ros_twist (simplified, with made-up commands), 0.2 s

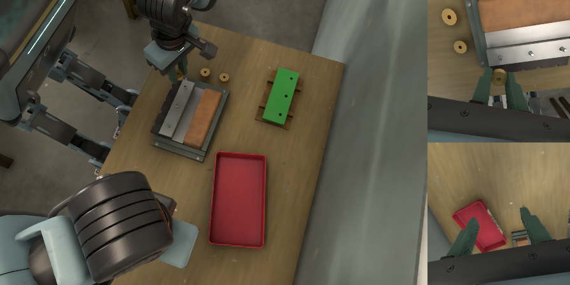R 518 -287 201, 0 0 -100, -100 0 0, 66. L 390 54 85, -1 -1 -100, -36 -93 1, 22. Base. Camera 597 -279 663, -12 32 -94, 94 33 0

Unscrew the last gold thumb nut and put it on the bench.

right_twist: {linear: {x: 0.000, y: 0.000, z: 0.000}, angular: {x: 0.00, y: 0.00, z: 0.00}}
right_gripper: {position: 0.066}
left_twist: {linear: {x: -0.024, y: 0.166, z: -0.040}, angular: {x: 0.00, y: -0.01, z: -2.02}}
left_gripper: {position: 0.000}
cmd_vel: {linear: {x: 0.000, y: 0.000}, angular: {z: 0.00}}
